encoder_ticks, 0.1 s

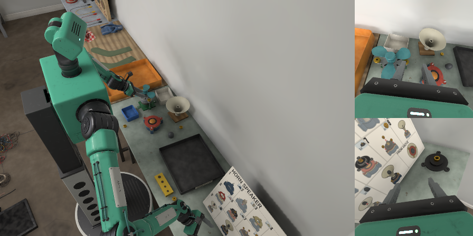R joints -38 68 -10 103 -11 -54 -64, 353 -658 897, 47 -60 -65, -79 -62 0, 77. L joints 10 70 -62 132 -12 -51 -95, 423 286 996, 74 -13 -66, -13 -99 6, 44. Torso joints 853. Base. Camera 32 -954 2183, 31 59 -75, 88 -47 0
1617,2821,1933,3225,1921,1432,1316,77,2166,2848,1344,3555,1907,1464,965,44,853,0,0,2048

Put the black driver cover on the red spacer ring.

1634,2823,1943,3142,1969,1465,1327,77,2166,2848,1344,3555,1907,1464,964,44,853,0,0,2048
